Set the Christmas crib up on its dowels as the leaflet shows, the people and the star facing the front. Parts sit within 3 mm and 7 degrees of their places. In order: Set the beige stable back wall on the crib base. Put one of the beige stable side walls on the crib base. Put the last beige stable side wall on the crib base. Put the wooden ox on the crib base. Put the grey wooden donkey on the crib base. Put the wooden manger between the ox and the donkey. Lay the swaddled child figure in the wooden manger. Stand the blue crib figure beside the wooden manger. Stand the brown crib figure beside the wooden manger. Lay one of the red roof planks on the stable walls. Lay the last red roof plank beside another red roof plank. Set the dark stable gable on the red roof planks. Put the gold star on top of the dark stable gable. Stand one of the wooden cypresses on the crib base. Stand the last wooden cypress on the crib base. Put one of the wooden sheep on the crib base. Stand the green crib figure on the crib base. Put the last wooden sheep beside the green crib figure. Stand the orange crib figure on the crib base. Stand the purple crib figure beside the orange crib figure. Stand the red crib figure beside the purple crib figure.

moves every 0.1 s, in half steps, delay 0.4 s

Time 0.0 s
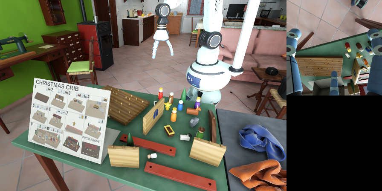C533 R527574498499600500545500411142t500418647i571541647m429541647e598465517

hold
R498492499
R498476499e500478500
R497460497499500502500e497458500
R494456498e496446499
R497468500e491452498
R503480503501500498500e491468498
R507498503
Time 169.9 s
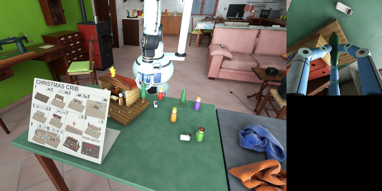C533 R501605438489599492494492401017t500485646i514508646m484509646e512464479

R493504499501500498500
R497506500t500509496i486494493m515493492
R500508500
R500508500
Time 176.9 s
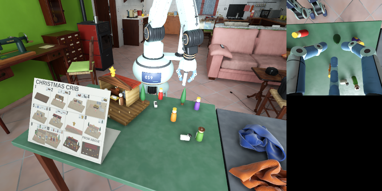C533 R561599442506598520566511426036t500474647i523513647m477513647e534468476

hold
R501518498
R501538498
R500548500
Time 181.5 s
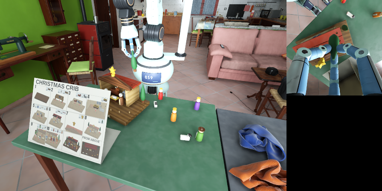C533 R482559449512599504503504400014t500484646i513507646m488507646e512453511

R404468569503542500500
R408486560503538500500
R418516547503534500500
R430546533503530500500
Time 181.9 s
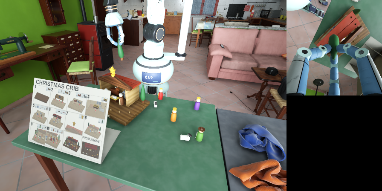C533 R462548466514599498469503405014t500484646i513507646m488507646e515452517

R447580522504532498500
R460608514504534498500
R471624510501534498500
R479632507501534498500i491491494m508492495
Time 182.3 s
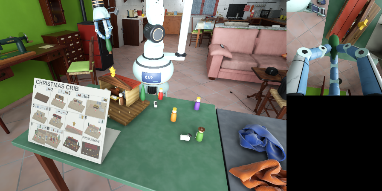C533 R443545479514599495444504417014t500484646i513507646m488507646e509453514

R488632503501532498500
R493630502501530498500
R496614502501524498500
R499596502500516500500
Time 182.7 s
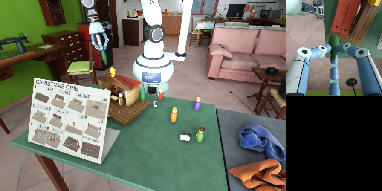C533 R433566482515599493426507433014t500484646i513507646m488507646e493457509

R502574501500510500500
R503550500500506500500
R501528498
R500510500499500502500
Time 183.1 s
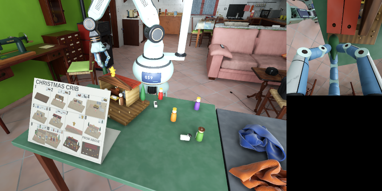C533 R431593483516598491413510451014t500484646i513506645m488506646e475465503

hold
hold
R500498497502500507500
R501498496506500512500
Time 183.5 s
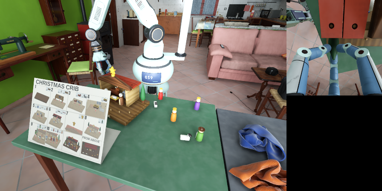C533 R431605483516598490411510455014t500484646i513506645m488506646e467470500

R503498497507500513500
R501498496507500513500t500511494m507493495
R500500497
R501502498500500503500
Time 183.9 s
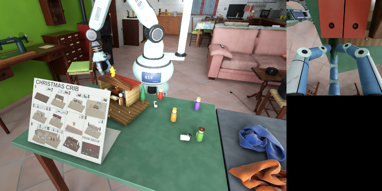C533 R431605483514599490411508455014t500484646i513506645m488506646e467470500

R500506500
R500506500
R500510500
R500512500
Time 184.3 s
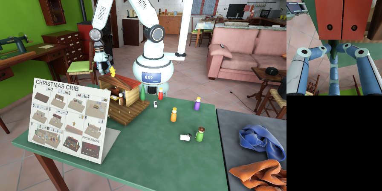C533 R431605482505600495411503455014t500484646i513506645m488506645e471468499

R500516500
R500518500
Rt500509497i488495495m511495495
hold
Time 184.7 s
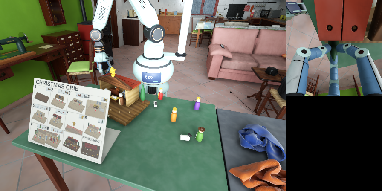C533 R431605482505600494410502456013t500484645i513506645m488506645e471469499

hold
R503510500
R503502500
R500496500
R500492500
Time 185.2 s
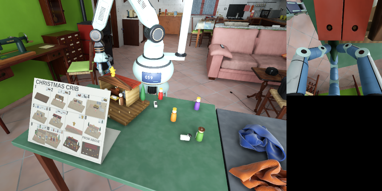C533 R431606482505600494410502456014t500483645i513507645m488507644e470469498

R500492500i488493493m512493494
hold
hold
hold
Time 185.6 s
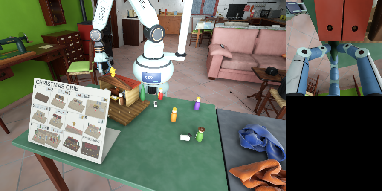C533 R431605482505600494410502456014t500484646i513507646m488507645e471468499

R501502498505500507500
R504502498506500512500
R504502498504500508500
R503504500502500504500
